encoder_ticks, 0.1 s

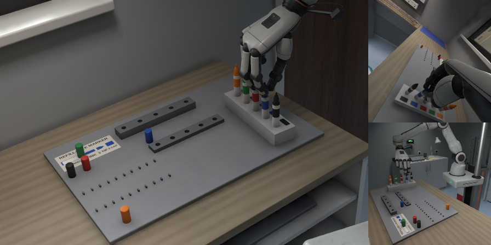R joints 8 25 90 -112 -93 90, 601 67 147, 2 6 -100, -9 99 6, 4, tips 21 52 176, 34 78 178, 9 76 178, -14 58 88, -30 57 80. Torso joints 510. Base. Camera -476 557 858, 80 -20 -56, -30 -95 -9
2137,2336,3075,774,994,3075,4,21,52,176,34,78,178,9,76,178,-14,58,88,-30,57,80,510,0,0,2048

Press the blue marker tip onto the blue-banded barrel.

2138,2342,3080,772,1004,3064,0,22,60,173,33,74,176,8,73,176,-14,59,84,-30,58,77,509,0,0,2048
